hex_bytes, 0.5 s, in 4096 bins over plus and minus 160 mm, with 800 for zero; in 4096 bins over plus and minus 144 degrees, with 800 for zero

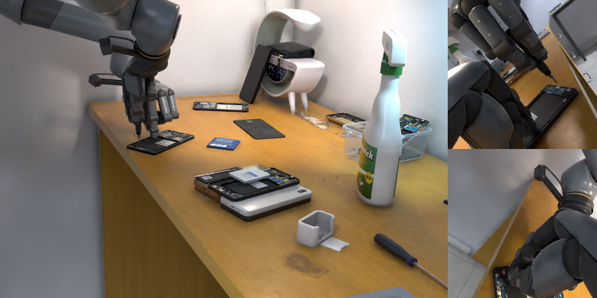R -158 307 1073, 1 100 0, -36 0 93, 0, tips 20 40 122, 24 52 123, 6 56 125, -14 43 56. L -122 361 1130, 26 88 -39, -48 47 74, 0, tips 23 -44 81, 23 -38 119, 6 -44 75, -13 -40 67. Base. Camera 377, 1 32 95, 100 -4 0

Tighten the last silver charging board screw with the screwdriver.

8327CD7FD7FA7FD4DDFFF8198607CE7F37CE7E98007D97E6800800800800800800800800800FFF800800800800800800800800800800800800800800800
